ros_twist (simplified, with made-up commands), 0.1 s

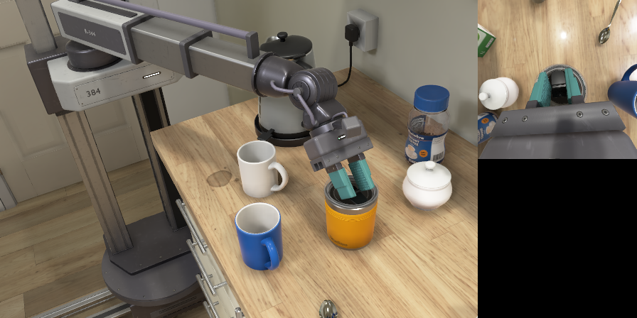R 826 298 1036, 67 4 -74, 6 -100 0, 27. Camera 1360 -75 1595, -76 25 -60, 39 91 -12

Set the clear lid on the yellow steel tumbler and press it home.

twist: {linear: {x: 0.000, y: 0.000, z: 0.000}, angular: {x: 0.00, y: 0.00, z: 0.00}}
gripper: {position: 0.023}
